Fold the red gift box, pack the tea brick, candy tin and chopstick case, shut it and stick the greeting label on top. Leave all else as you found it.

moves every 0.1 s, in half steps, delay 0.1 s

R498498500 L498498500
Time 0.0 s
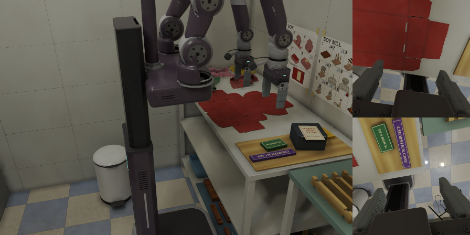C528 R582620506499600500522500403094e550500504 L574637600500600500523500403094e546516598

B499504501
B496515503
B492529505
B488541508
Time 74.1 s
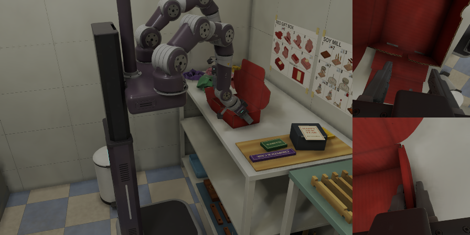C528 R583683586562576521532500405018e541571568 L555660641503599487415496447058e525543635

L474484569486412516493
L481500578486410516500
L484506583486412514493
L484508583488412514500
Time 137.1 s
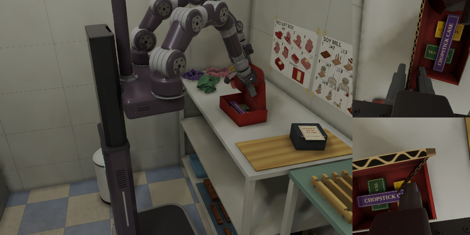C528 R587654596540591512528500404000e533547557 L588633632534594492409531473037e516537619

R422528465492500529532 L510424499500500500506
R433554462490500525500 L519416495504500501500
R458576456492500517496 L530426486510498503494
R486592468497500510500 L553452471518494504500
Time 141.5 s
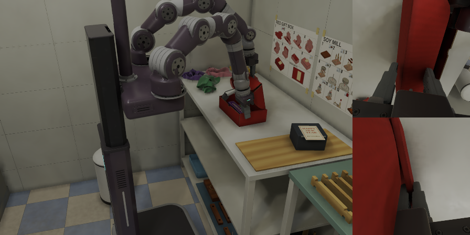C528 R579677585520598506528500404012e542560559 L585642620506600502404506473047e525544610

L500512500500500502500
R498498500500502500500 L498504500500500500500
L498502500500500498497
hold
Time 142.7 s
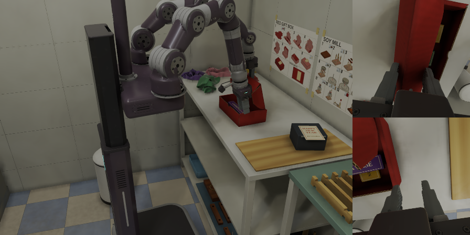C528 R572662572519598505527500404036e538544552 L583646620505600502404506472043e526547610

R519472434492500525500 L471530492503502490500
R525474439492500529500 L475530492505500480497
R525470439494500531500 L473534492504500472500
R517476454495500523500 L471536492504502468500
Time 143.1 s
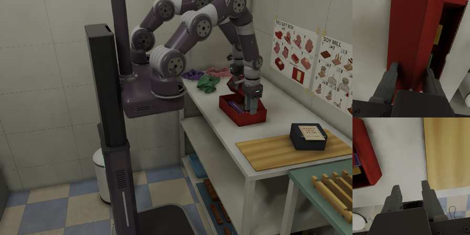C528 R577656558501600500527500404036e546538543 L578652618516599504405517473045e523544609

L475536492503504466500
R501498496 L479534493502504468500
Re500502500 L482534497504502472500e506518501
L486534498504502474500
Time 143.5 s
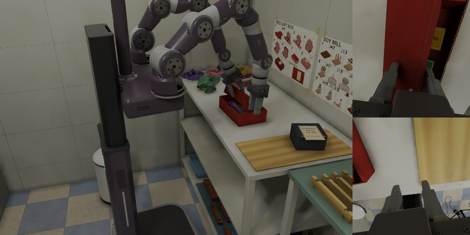C528 R579654554493600499527501404036e549538539 L574659616540591506412540475045e519545608

L488532498506502475507
L488522498501500492500
L486512498497498518500
L488504498497498524500
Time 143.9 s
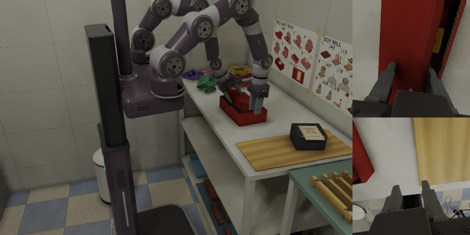C528 R579654554493600499527500404036e549538538 L571665616550587507416550477053e520550609

hold
hold
hold
hold
R533490509526510504514 L490504497496498516507
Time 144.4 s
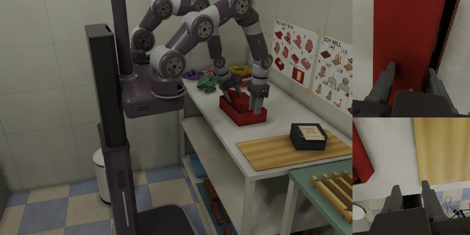C528 R579654554493600498527500404036e549538538 L570665616542590507413543476053e521548608

R570480516552520505529e519508468 L484510496494498531515e520500503
R591476517562522503500 L485512494495498538500e526506502
R595474515564522503515 L485516494495498538503e526514502
R595468515566524501500 L487518494497498534500
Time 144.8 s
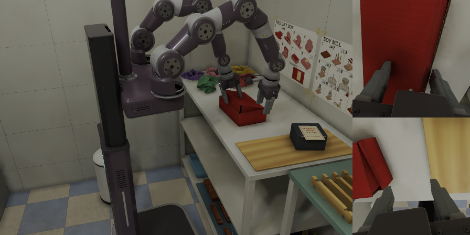C528 R591651557492596528516528405065e554541529 L568667615526597504407526474069e524548609

R587466516563522501500 L488520496498500526500
R555476510540514500500 L492520499498500516500
L494518499497500508500
L496510501
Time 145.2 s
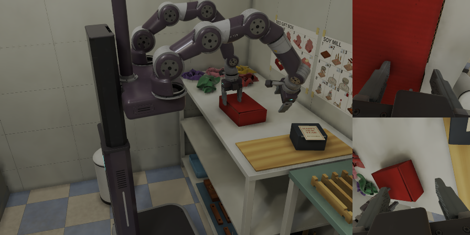C528 R608646560497577563502563423080e561552518 L566671615507600502404507473072e528553609

L496498501500500502500
L495464507500494502500
L493430519498486502500
L481432548496484501500
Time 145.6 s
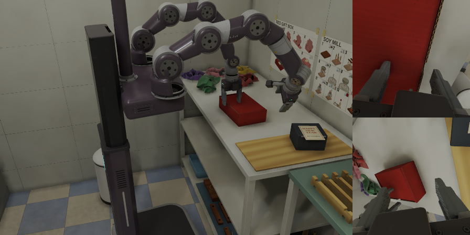C528 R609646560498577564502564424080e561552517 L566669615505600502404505471072e527552609

L469456574496484501500
L463474590496484499500
L463478594496486499500
L465478594498486502500
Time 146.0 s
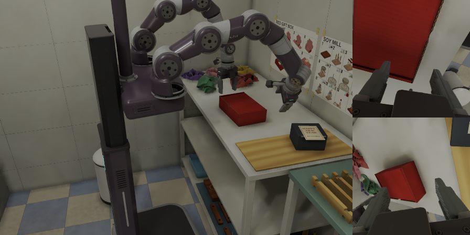C528 R609645560498576564502564424080e561552517 L560659629505600499409504460072e521543619

L465478594498484502500
L463480594498484502500
L463480594498486500500
L463478592500486500500
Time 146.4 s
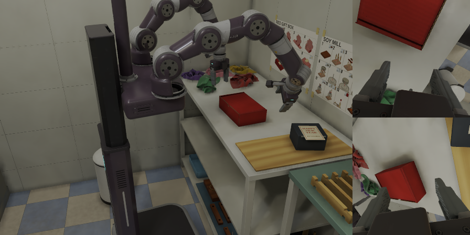C528 R609646560498576564502564424080e561552517 L553655649504600496414502450072e514541631

L463478592500484502500
L465478594498484502500
L466480586498486502500
L478486555
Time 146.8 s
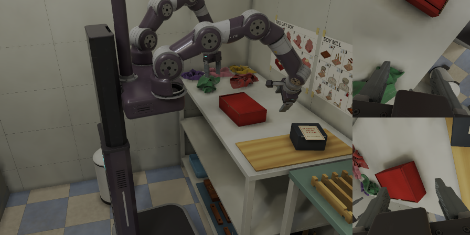C528 R609646560498576564502564424080e561552517 L545650669504600495420500440072e508541642

hold
hold
hold
L498498498
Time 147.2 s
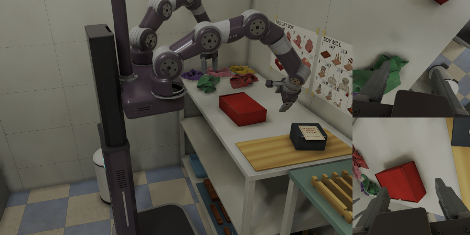C528 R609646560498577564502564423080e561552517 L543649676504600494422500438072e505542646

hold
R496498497
L498498500
R498498498
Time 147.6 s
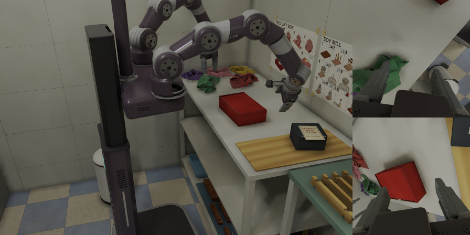C528 R608646560498577564502564423080e561552517 L543649676504600495422500438072e505542646

hold
hold
B501499499
B504492496
B510480490
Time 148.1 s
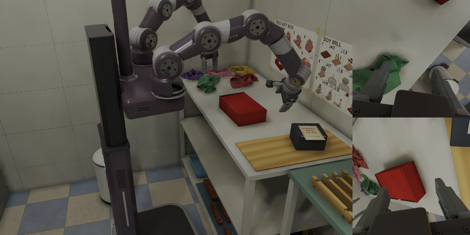C528 R609645559498577564502564423080e562552517 L543649676504600495422500438072e506542645

B517466484
B522456479
B524451477
B523451477
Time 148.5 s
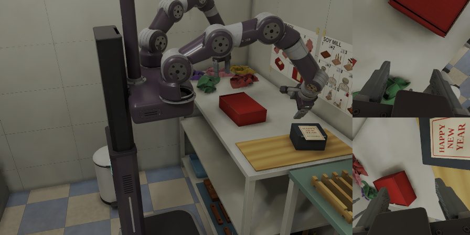C528 R622646539501577564498564423080e570552502 L562649659504600495418500442072e520542633

B520457480
B516469485
B509483491
hold
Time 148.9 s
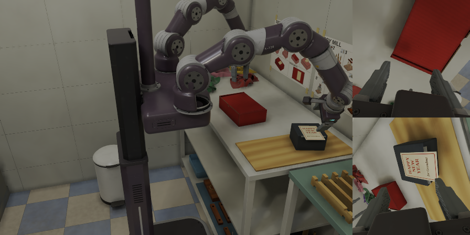C528 R634646516505576565494565424080e581551481 L581648639503600495416500447072e539541615

hold
hold
hold
hold
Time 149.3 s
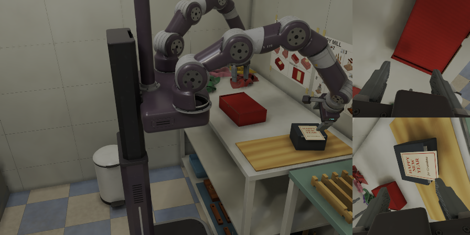C528 R633645517505577564494564424080e582551479 L580649640503600494415500447072e540541613

hold
hold
hold
R495536505
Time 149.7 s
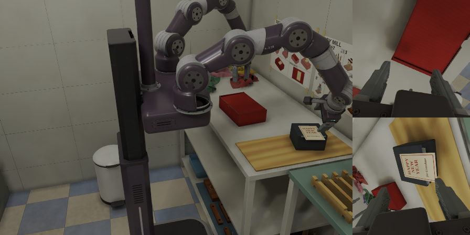C528 R634646517505576564494564424080e582552479 L581649639503600494415500447072e540542613

R495570507
R497554504
R498518500500500498500
hold
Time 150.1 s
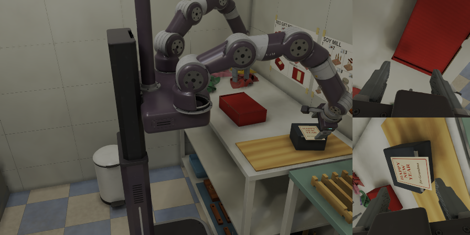C528 R633656518505576564494564424080e584559480 L581649639503600494415500447072e540542613

hold
hold
hold
R504522513
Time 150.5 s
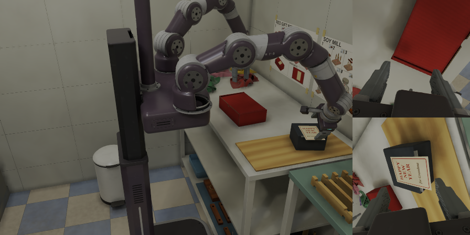C528 R633655518505577564494564424080e584559480 L580649639503600494415500447072e540542613

R506542527
R503544533
R502536531500500500500
R500530526
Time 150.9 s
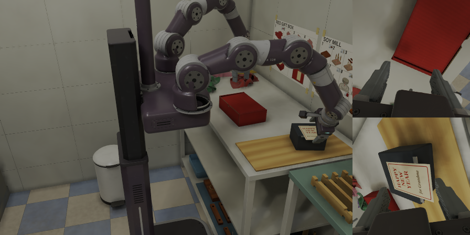C528 R634663523505577564494564424080e586566483 L581649639503600494415500447072e540542613

R501524522
R498512514
hold
R498488500
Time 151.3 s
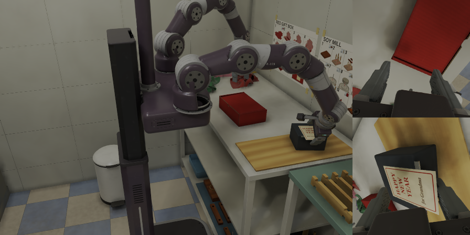C528 R635668527505577564494564424080e586571486 L581649639503600494415500447072e540542613

R498478500500500500490
R498476498
R497478495500500500479
R497486492
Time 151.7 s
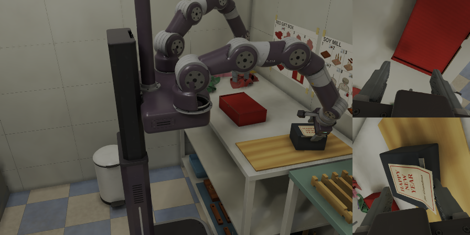C528 R635664527505577564494564423056e586568486 L581649639503600494415500447072e540542613

R497492490500500500476
R498498488
R498504486500500500474
R496512483
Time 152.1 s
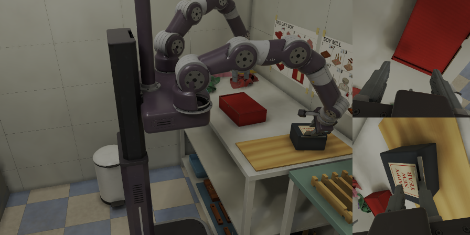C528 R634663525505577564494564423012e586566485 L581649639503600494415500447072e540542613

R496512487
R495510489
hold
R497506494
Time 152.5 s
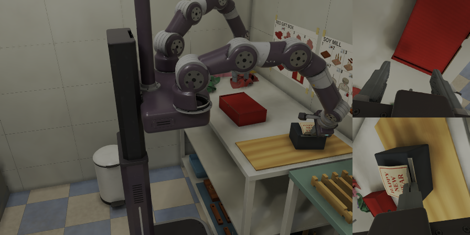C528 R634665523505576564495565424000e586568483 L580649640503600494415500447072e540542613

hold
hold
R499484504488500502500
R500466514477502503500
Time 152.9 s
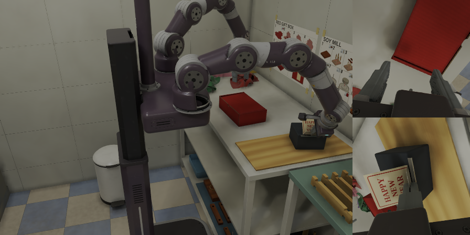C528 R634665523505577564494564424000e586569483 L580649640503600494415500447072e540542613

R501452524474502500500
R498452530471500502500
R500452530471500502500
R502452527471500502500
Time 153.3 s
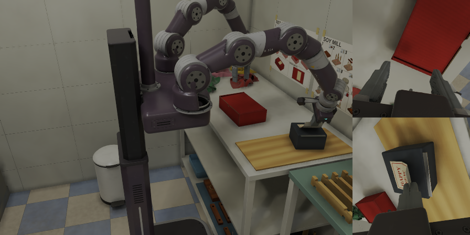C528 R635656528504588548493548413000e583558491 L581649639503600494415500447072e540542613

R501452524473500502500
R501450522477500503500
R499446518484500502500
R498446514488500500500
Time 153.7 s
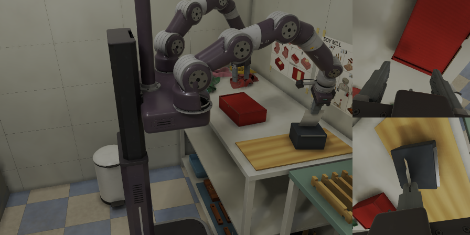C528 R635645534502595531492532405000e580551499 L581649639503600494415500447072e540542613

R499466506
R498488500498500502500
hold
hold
